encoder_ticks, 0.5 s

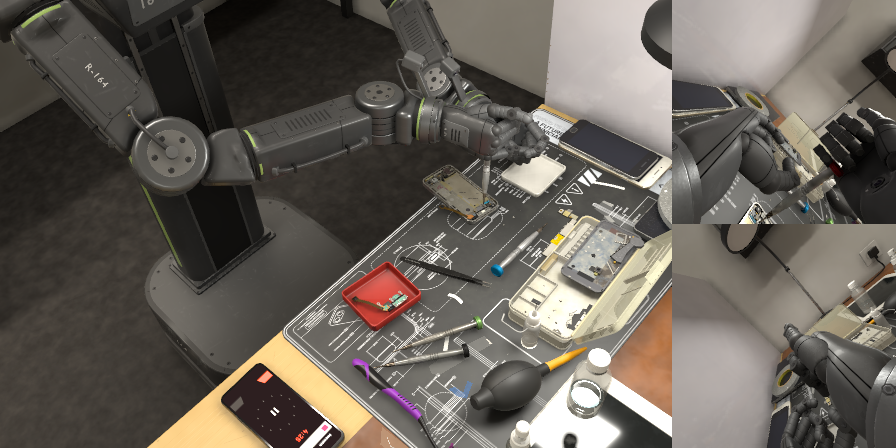R joints 46 1 -81 74 133 43 3, 563 207 158, 40 91 -6, 92 -40 2, 0, tips 46 84 65, 19 39 47, 4 38 45, -11 35 39, -24 37 53. L joints 6 37 -35 93 93 22 34, 563 189 87, 66 -75 0, -75 -66 0, 12, tips 14 -22 90, 14 -57 91, 5 -36 63, -8 -34 56, -18 -33 50. Torso joints 704. Base. Camera 937 -415 763, -53 39 -75, 69 72 -11
2571,2055,1126,2894,3559,2536,2078,0,46,84,65,19,39,47,4,38,45,-11,35,39,-24,37,53,2119,2469,1651,3109,3102,2296,2430,12,14,-22,90,14,-57,91,5,-36,63,-8,-34,56,-18,-33,50,704,0,0,2048

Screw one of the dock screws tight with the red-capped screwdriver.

2571,2054,1126,2892,3559,2536,2078,0,46,84,65,20,41,47,4,40,44,-11,37,39,-24,37,53,2051,2347,1671,3177,3233,2440,2155,12,14,-22,90,14,-58,92,5,-36,62,-8,-34,55,-17,-33,50,704,0,0,2048
